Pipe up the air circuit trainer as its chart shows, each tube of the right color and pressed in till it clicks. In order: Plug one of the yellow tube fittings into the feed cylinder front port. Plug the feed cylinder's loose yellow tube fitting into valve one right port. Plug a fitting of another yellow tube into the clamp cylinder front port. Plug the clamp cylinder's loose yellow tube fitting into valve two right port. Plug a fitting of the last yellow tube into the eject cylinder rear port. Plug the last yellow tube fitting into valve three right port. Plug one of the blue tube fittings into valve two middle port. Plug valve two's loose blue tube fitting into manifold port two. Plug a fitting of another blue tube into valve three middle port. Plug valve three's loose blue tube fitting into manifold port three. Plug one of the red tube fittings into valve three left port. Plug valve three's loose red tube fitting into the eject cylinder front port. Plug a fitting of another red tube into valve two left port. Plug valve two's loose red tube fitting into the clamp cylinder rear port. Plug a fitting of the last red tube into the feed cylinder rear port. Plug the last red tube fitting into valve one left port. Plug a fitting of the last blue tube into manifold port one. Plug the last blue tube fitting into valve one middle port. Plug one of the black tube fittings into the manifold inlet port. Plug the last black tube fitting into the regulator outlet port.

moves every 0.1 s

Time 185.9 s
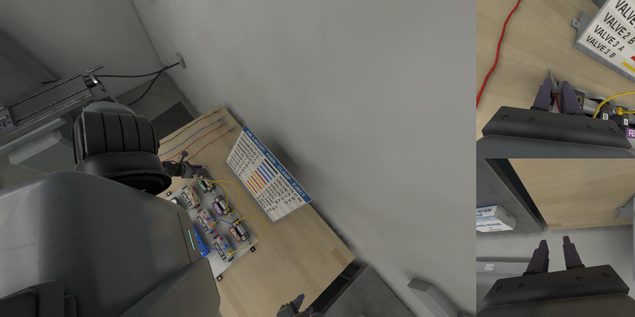C568 R555687185563573526448516584031e451622118 L445733325563574525564469430023e394612330 E568569

hold
L500501500
hold
hold
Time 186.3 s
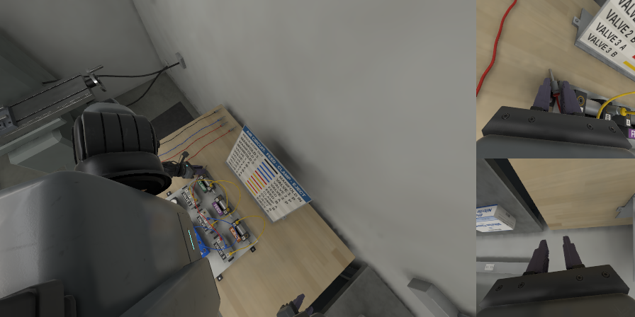C568 R555687185563573526448516584031e451622118 L446735324563574524564468430023e394613330 E568569

L500500500500500500477
hold
hold
hold
hold
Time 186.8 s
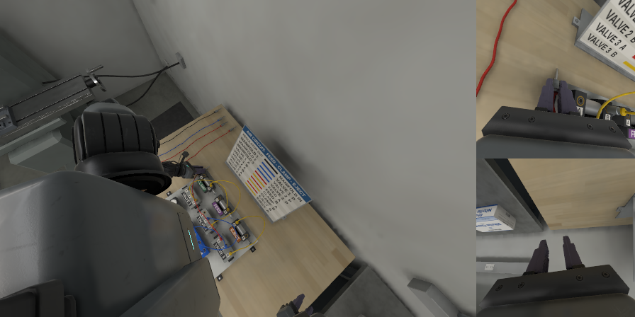C568 R555687185563573526448516584031e451622118 L446735324563574524564468430014e394613330 E568569

hold
hold
hold
L500488500
L500476498499500500500
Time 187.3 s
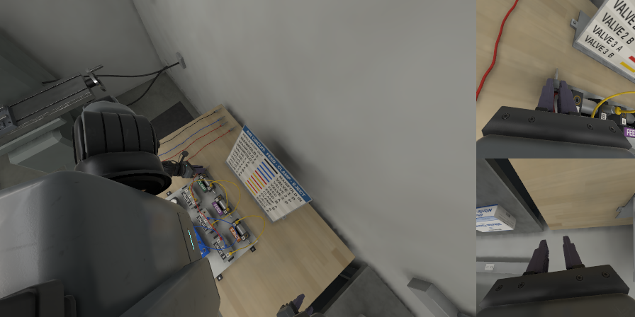C568 R555687184563573526448516584031e451622118 L446731324563574524564468430014e394611331 E568569

L502472490491501501500
L507471478482503503500
L512466468475504506500
L515460462470504508500
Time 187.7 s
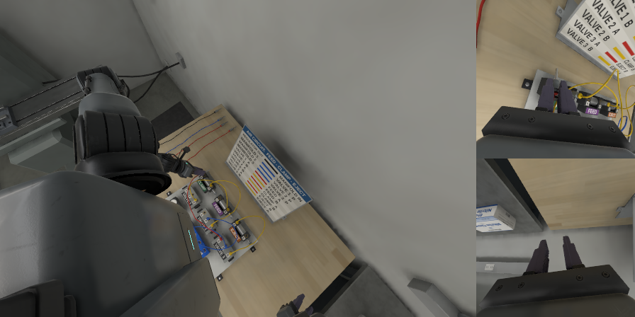C568 R555687185563573526448516584031e451622118 L449717313558581499564453439014e397596345 E568569

L517458458468504511500
L520460457468503513500
L523462456470501515500
L526464455471500516500
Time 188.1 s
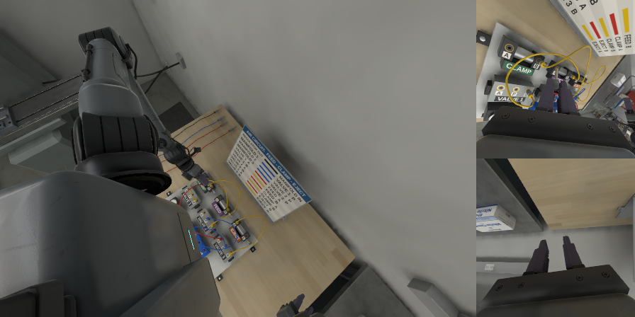C568 R555687185563573526448516584031e451622118 L458700294541582460574445461014e409580358 E568569

L528468455473500517500
L531472456476500518500
L534477456479499519500
L536483456483498518500
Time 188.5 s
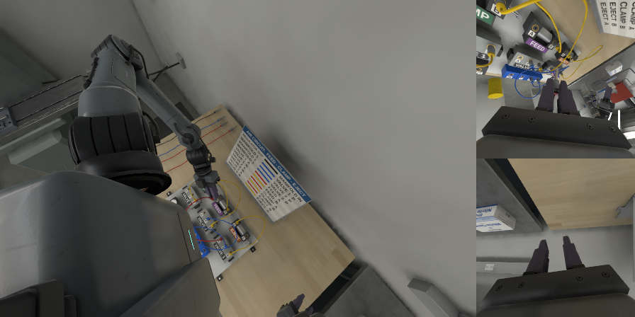C568 R555687185563573526448516584031e451622118 L471689275521573434588457480014e413586357 E568569

L539490457487497518500
L540497457491497517500
L541504458496497516500
L539510459500497514500
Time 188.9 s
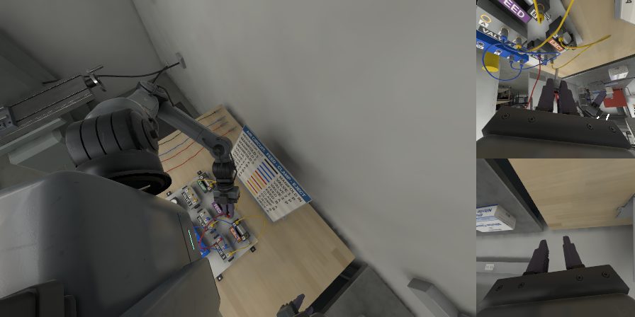C568 R555687185563573526448516584031e451622118 L489688256506569427597478488014e423614347 E568569

L539516461505497513500
L536520464508497512500
L531520469509497509500
L523521476509498506500
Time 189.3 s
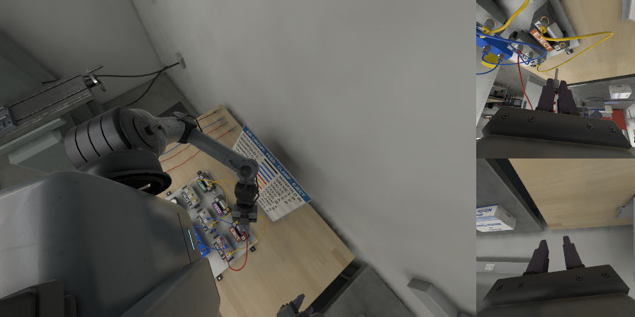C568 R555687185563573526448516584031e451622118 L503697241498577436599495491014e444633332 E568569

L513530488506499503500
L504537497
L499532501
L499522500
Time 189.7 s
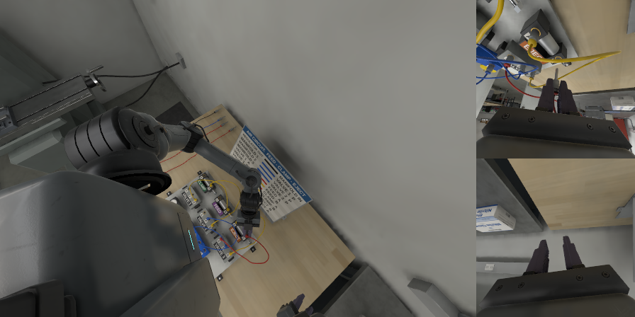C568 R555687185563573526448516584031e451622118 L505711239497579438600497491014e449637325 E568569

L500512498
L500506496
hold
hold
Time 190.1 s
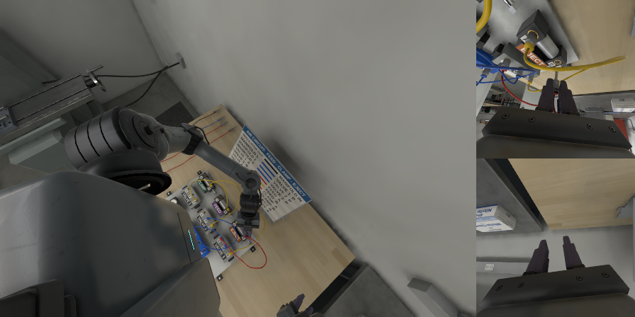C568 R555687185563573526448516584031e451622118 L505713238497579438600497491014e449638323 E568569

hold
hold
hold
hold
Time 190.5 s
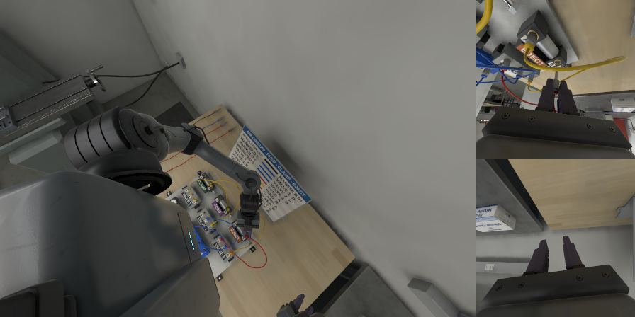C568 R555687185563573526448516584031e451622118 L505713238497579438600497491014e449638323 E568569

L500505500
L500509501
L500509500
L500506500
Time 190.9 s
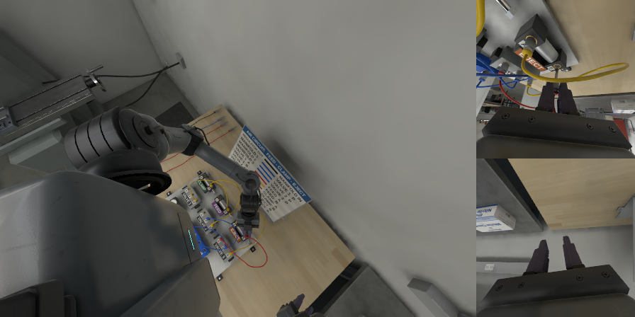C568 R555687185563573526448516584031e451622118 L505716238497579438600497491014e450639322 E568569

L500507500
L500507500
L500505500
hold
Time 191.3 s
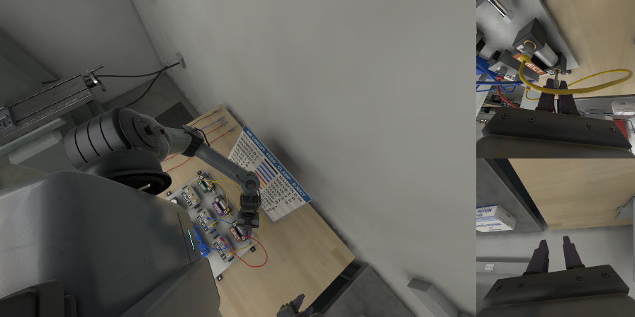C568 R555687185563573526448516584031e451622118 L505719238497579438600497491014e450639322 E568569

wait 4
L500499501
hold
hold
hold
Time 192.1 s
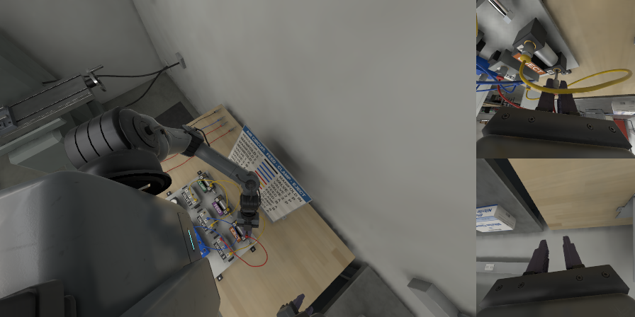C568 R555687185563573526448516584031e451622118 L505718238497579438600497491014e450639322 E568569

L501505501
L500509501
L500509500
L500509500501499500500
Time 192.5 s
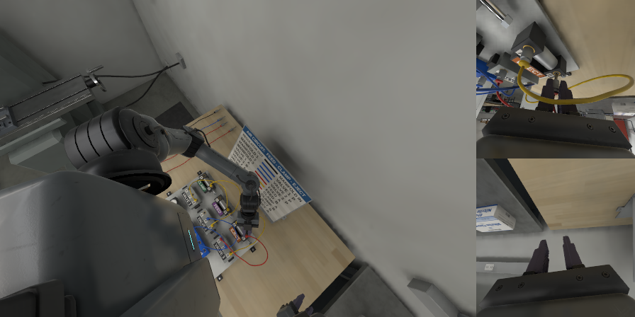C568 R555687185563573526448516584031e451622118 L505721239497578438600497491014e450639321 E568569

hold
hold
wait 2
L500503500501500500513
hold
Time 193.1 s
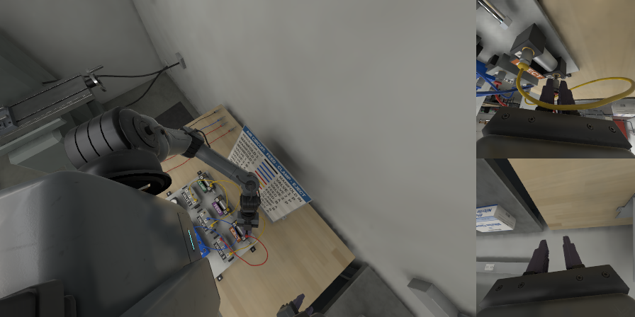C568 R555687185563573526448516584031e451622118 L505721239497579438600497492014e450640321 E568569

hold
hold
hold
hold
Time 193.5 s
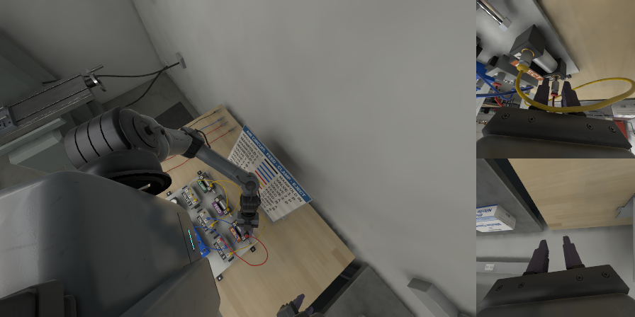C568 R555687185563573526448516584031e451622118 L505722239497579439600497492027e450640320 E568569

L500499500501500500500
L500497500505500500500
L501495500510500501500
L501494500512500501500
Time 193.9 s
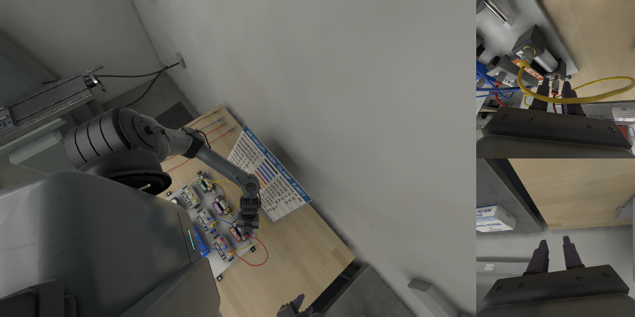C568 R555687185563573526448516584031e451622118 L505721239497583445600498492027e451640320 E568569

L500495500510500501500
hold
L500499500502500500500
hold
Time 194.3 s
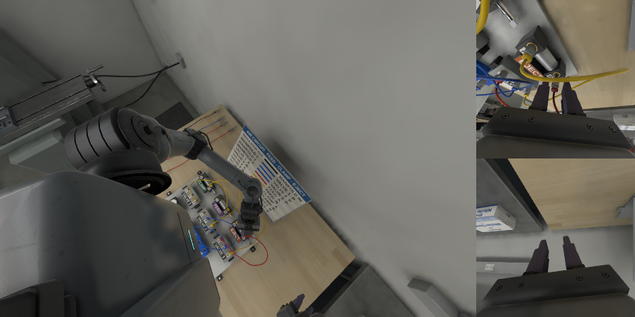C568 R555687185563573526448516584031e451622118 L505720239496588453600500492027e453640319 E568569

L500500500500500500474
hold
hold
hold
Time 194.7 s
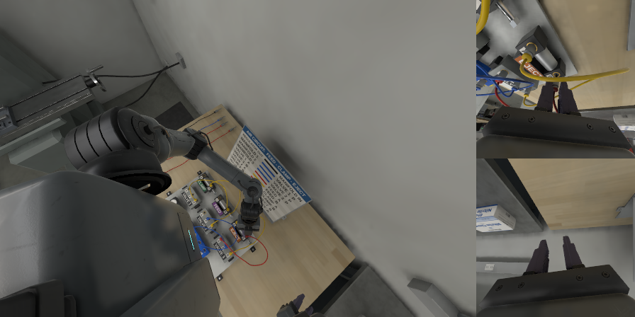C568 R555687185563573526448516584031e451622118 L505720239496588453600500492013e453640319 E568569

hold
hold
L500504500
L500517500
L499527500
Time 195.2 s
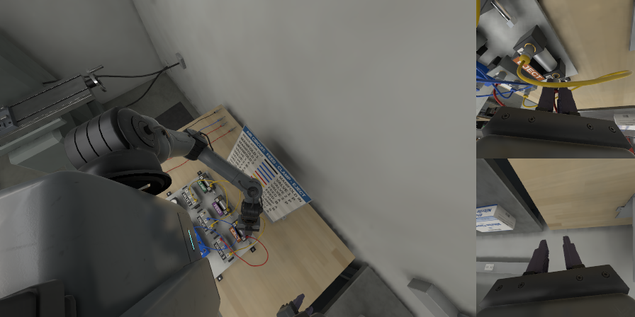C568 R555687185563573526448516584031e451622118 L506721238496587452600500491014e453640319 E568569

L499525502
L499519501
hold
hold
L500507501502499500500
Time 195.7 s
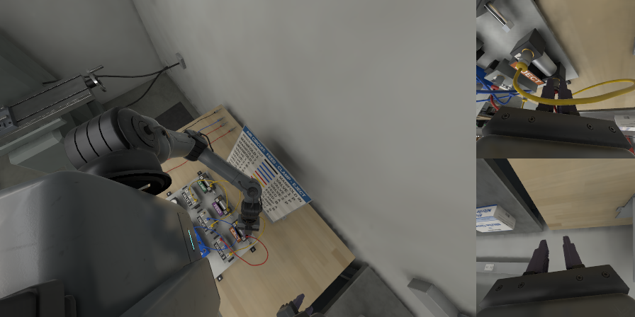C568 R555688185563573526448516584031e451622118 L505724238496587450600500491013e453641318 E568569

L500500501500500500500
L500498501
hold
hold
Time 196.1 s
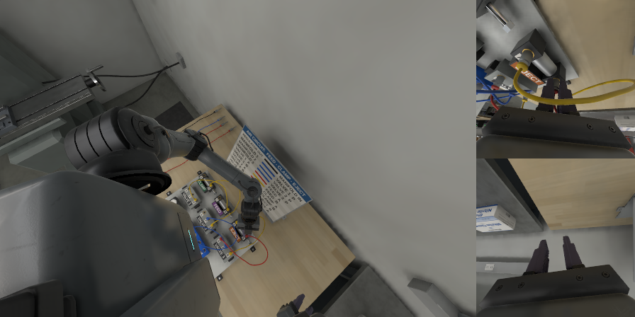C568 R555687185563573526448516584031e451622118 L505724239496587451600500491013e453641318 E568569

hold
L501498500500500500518
hold
hold
hold
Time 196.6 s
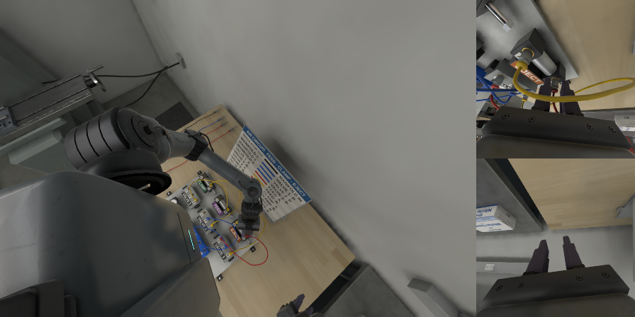C568 R555687185563573526448516584031e451622118 L506723238496587451600500491028e453641318 E568569

hold
hold
L499498503
L501483515
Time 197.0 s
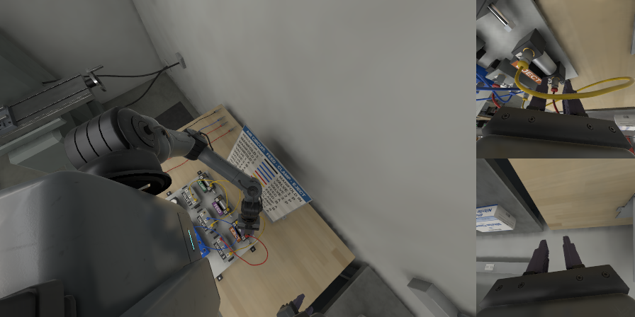C568 R555687184563573526448516584031e451622118 L505722240495587451600500491031e453640319 E568569

L502468528
L504460535
L503461532
L501468519
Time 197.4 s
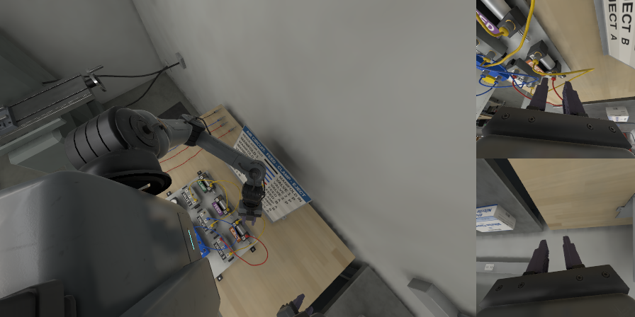C568 R555687185563573526448516584031e451622118 L507706253496587451600500491031e451634330 E568569

L498477508500499501500
L488487511501492503500
L476495522503485506500
L464498532505480509500
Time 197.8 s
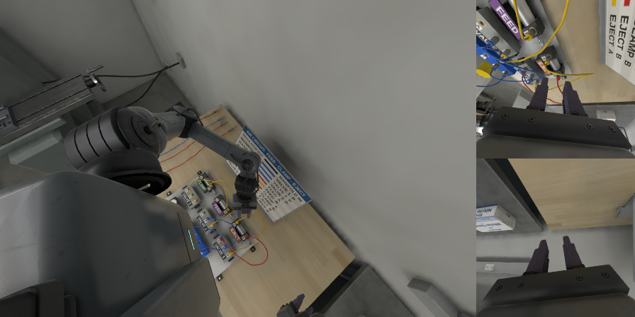C568 R555687185563573526448516584031e451622118 L500700261498589453600506507031e445630336 E568569

L458496536506477512500
L454494538506476514500
L453493537506476515500
L452493536506476517500
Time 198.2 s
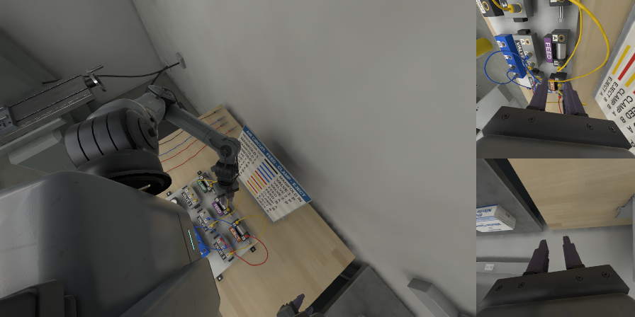C568 R555687185563573526448516584031e451622118 L479698277494592461587524543031e428617346 E568569

L451494536506476519500
L450496536507477520500
L449498535507477520500
L449500534508477521500
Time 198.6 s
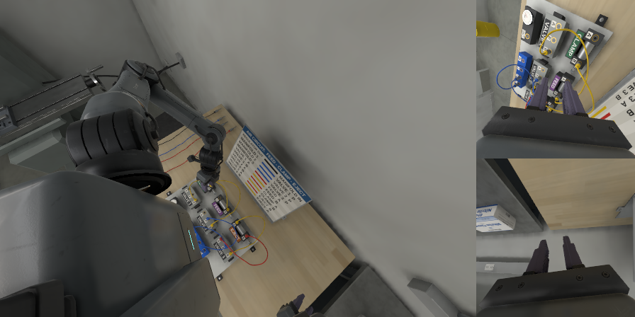C568 R555687185563573526448516584031e451622118 L457696293480592466556539573031e419601354 E568569

L449502534509477522500
L449506533509476522500
L449510533509476522500
L451514532509476522500
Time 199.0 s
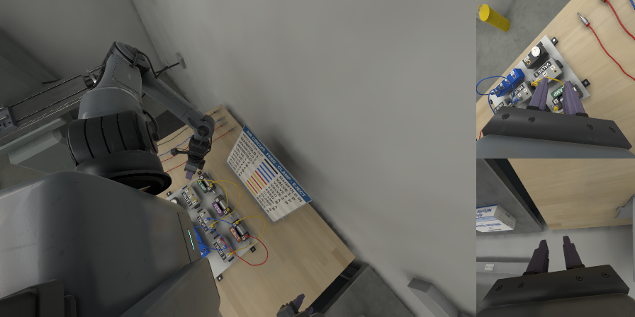C568 R555687185563573526448516584031e451622118 L438698306463587468517540590031e416590357 E568569

L453517530510476522500
L453522529510476522500
L454526527510476521500
L457529526510476520500
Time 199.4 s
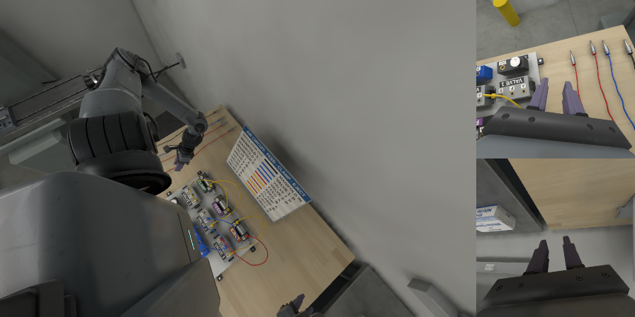C568 R555687185563573526448516584031e451622118 L415709321447576463466521592031e414593356 E568569

L460532524509477519500
L467530520508481517500
L474526515507485513500
L485521508504492507500
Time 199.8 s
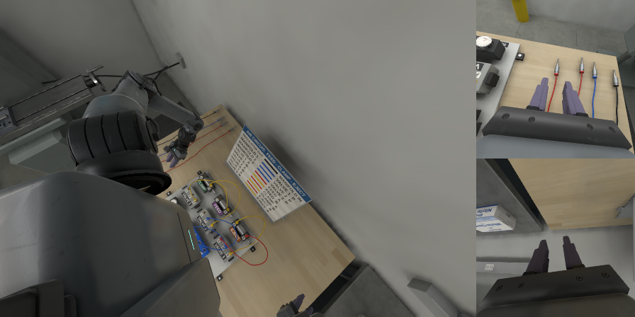C568 R555687185563573526448516584031e451622118 L402721328442569456441502581031e415606350 E568569

L491516501
L496510498
L498506498
hold
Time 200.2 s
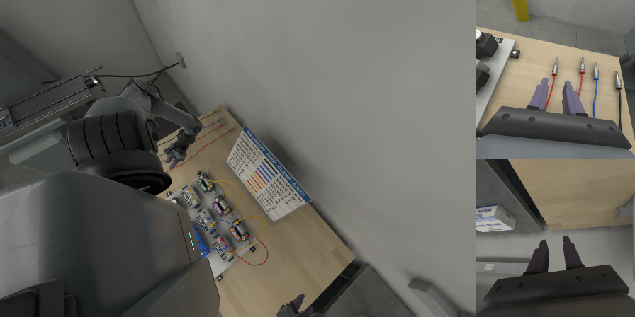C568 R555687185563573526448516584031e451622118 L400726328442568456440500580031e416611347 E568569

L500501500
hold
hold
L488507489496500506500
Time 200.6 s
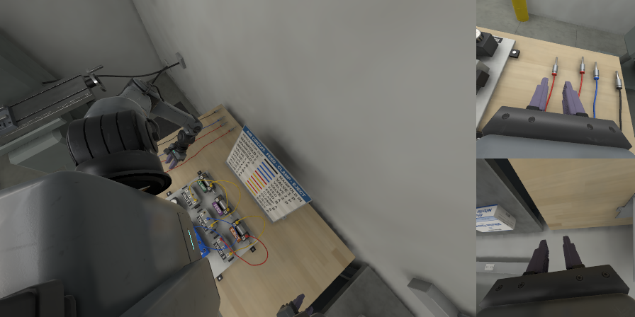C568 R555687185563573526448516584031e451622118 L399726328442568456440500580031e416611347 E568569

L478515479492501511500
L480519478493501508500
L485518487
L490514495
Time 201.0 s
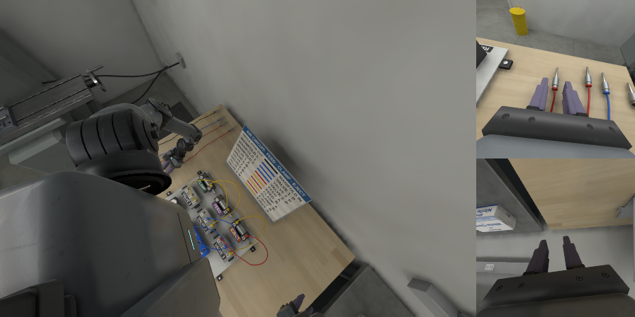C568 R555687185563573526448516584031e451622118 L390734320434557451440500580031e423624338 E568569

L496509497
L500505499
hold
hold
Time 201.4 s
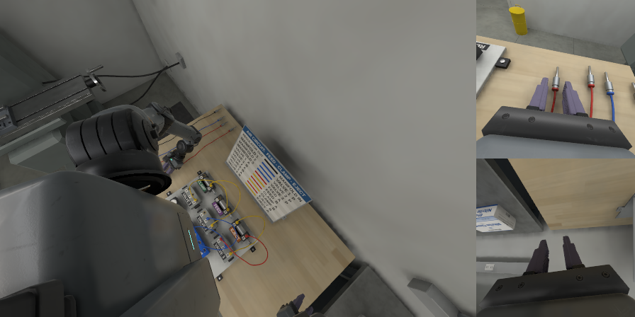C568 R555687185563573526448516584031e451622118 L390736320434557451440500580031e424626336 E568569

L500500500500501500469
hold
L500500500500500500500
hold
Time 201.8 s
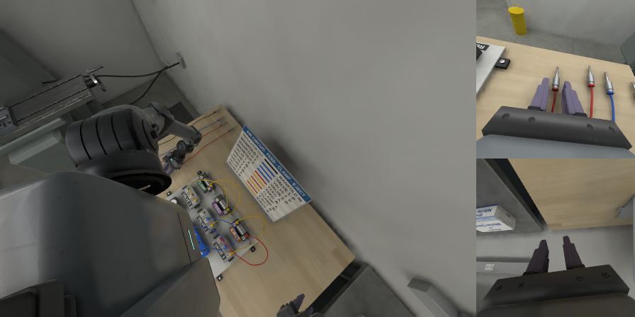C568 R555687185563573526448516584031e451622118 L390736320434557451441500581021e424626336 E568569

hold
hold
hold
hold
L500488500
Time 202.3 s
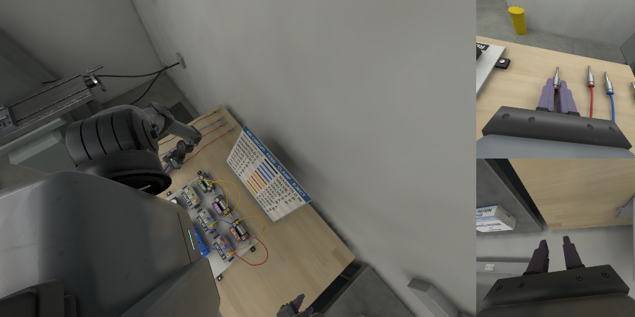C568 R555687185563573526448516584031e451622118 L390735320434557451441500580013e424626336 E568569

L500476500500501499500
L501470498497505494500
L505470493493510487500
L510468489491513481500
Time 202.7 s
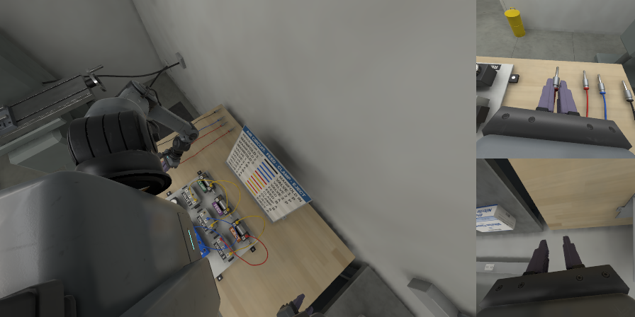C568 R555687185563573526448516584031e451622118 L392722318437563455451512586013e414612345 E568569

L514464486489514478500
L519463481489514475500
L524464477490513471500
L529466474491510469500
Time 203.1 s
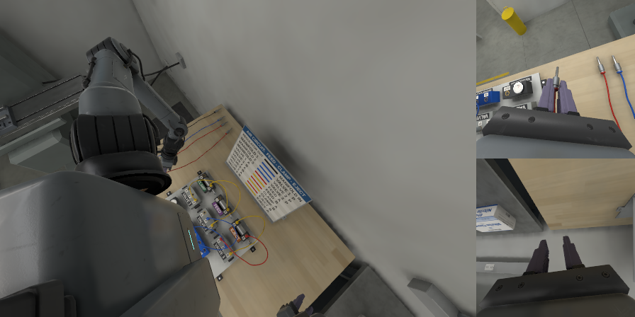C568 R555687185563573526448516584031e451622118 L400706309456578456480539590013e410586356 E568569

L533469471491508468500
L537472468493506467500
L540475466495504467500
L544479464498501466500
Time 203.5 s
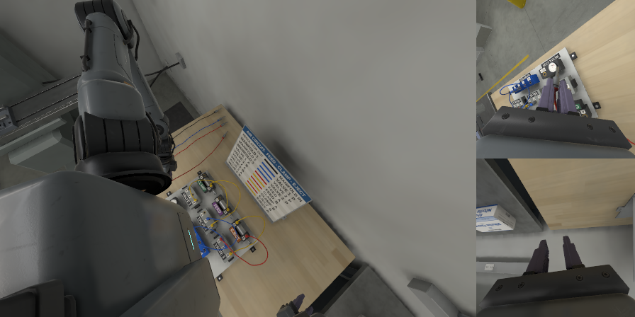C568 R555687185563573526448516584031e451622118 L417694295492587451510550586013e417567362 E568569

L547484462500499466500
L548489462504497467500
L548494462507496468500
L545501463512494471500
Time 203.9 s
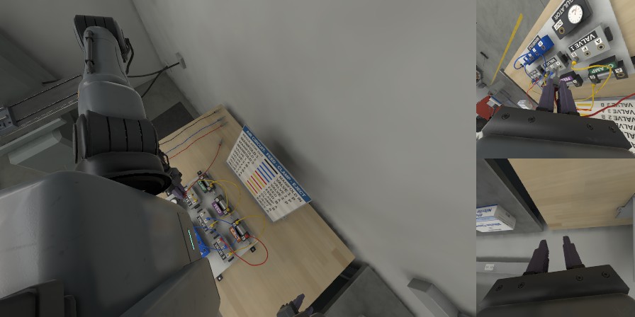C568 R555687185563573526448516584031e451622118 L435690280530584455526538589013e411573359 E568569

L542509463518493476500
L532516468521494483500e453564448
L521520475521495491500
L511529486514497497500
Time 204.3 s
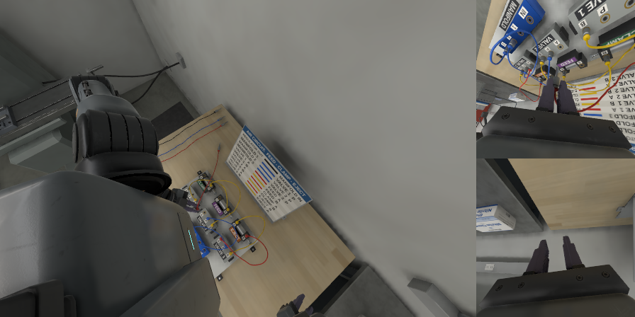C568 R555687185563573526448516584031e451622118 L449697265556581484524503597013e392598339 E568569

L503538494
L501535501
L500524501
L501514499
